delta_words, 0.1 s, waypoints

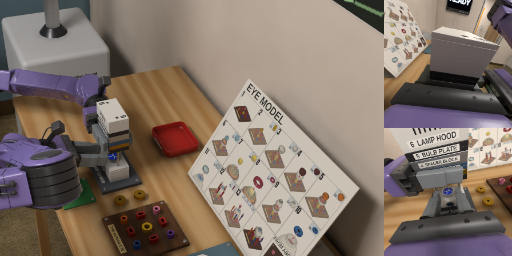R -175 923 1092, 86 31 41, 43 0 -90, 37. L -131 876 1089, 43 7 -90, -90 0 -43, 54. Camera 998, 4 60 80, 100 -6 0

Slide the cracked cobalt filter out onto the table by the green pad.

R right 5 down 1 away 4 tipaway 0 L left 1 up 2 tipaway 0 close 10
